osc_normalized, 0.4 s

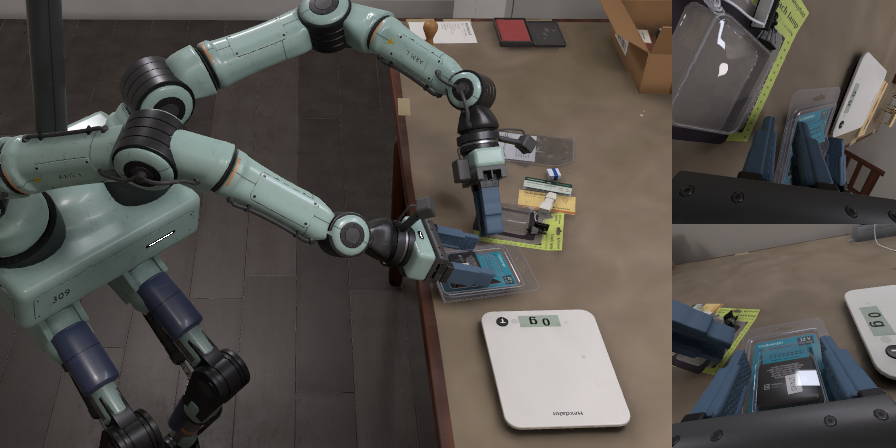R 520 307 44, 55 76 -34, 81 -59 0, 73. L 484 395 37, 58 -40 -71, 57 -42 70, 20. Camera 1145 -688 1034, -53 57 -63, 72 69 2

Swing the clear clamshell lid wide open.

[-0.001, 0.002, 0.000, 0.000, 0.000, 0.000, -0.55, 0.003, -0.005, -0.049, 0.002, 0.003, -0.002, 0.84]
